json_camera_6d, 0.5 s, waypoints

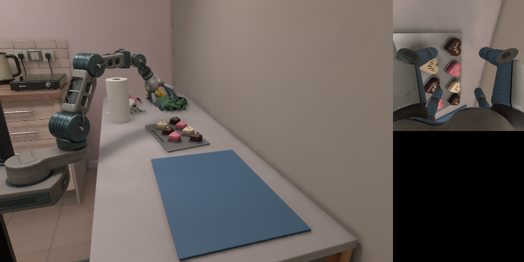R -171 -168 1430, 48 70 53, 85 -22 -48, 116, tips 0 -67 158, 67 0 158, 0 67 158, -68 0 158. Base. Camera 517, 1 -94 -35
{"arm": {"position": [-0.171, -0.168, 1.430], "rotation": [0.223, -0.675, 0.703, 0.850, -0.218, -0.479], "gripper": 0.116, "thumb": [0.000, -0.067, 0.158], "index": [0.067, 0.000, 0.158], "middle": [0.000, 0.067, 0.158], "ring": [-0.068, 0.000, 0.158]}, "base": [0.000, 0.000, 0.000]}

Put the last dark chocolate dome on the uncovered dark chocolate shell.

{"arm": {"position": [-0.217, -0.149, 1.393], "rotation": [0.249, -0.628, 0.737, 0.877, -0.176, -0.446], "gripper": 0.116, "thumb": [0.000, -0.068, 0.158], "index": [0.068, 0.000, 0.158], "middle": [0.000, 0.068, 0.158], "ring": [-0.068, 0.000, 0.157]}, "base": [0.000, 0.000, 0.000]}
